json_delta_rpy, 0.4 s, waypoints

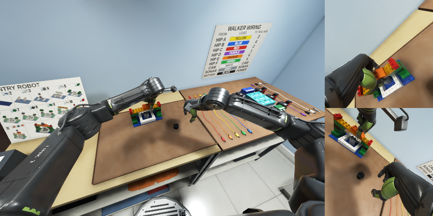R 479 -197 114, 0 1 -100, 97 25 0, 27, tips 15 18 124, 15 75 125, 7 43 74, -10 40 66, -21 39 59. L 604 7 102, -3 15 -99, -98 -20 0, 14, tips 16 -27 124, 16 -67 125, 7 -45 63, -10 -43 56, -22 -42 51. Base. Camera 104 -12 548, 72 -8 -68, -12 -99 0

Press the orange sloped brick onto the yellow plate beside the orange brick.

{"right": {"position": {"x": 0.2, "y": -0.1, "z": 0.2}, "thumb": {"thumb_x": 0.6, "thumb_y": 0.5, "thumb_z": 0.0}, "index": {"index_x": -0.1, "index_y": 0.2, "index_z": 0.0}, "middle": {"middle_x": 0.0, "middle_y": 0.0, "middle_z": 0.1}, "ring": {"ring_x": 0.0, "ring_y": 0.2, "ring_z": -0.7}, "little": {"little_x": 0.2, "little_y": 0.0, "little_z": 0.1}}, "left": {"position": {"x": 0.2, "y": -0.9, "z": 1.8}, "rotation": {"roll": 0.1, "pitch": 0.1, "yaw": 0.0}, "grip": 0.00, "thumb": {"thumb_x": 2.4, "thumb_y": -21.9, "thumb_z": -7.0}, "index": {"index_x": 2.3, "index_y": 21.7, "index_z": -7.3}, "middle": {"middle_x": 0.0, "middle_y": -0.2, "middle_z": 0.5}, "ring": {"ring_x": -0.5, "ring_y": 0.5, "ring_z": 0.1}, "little": {"little_x": 0.4, "little_y": 0.0, "little_z": 0.0}}}
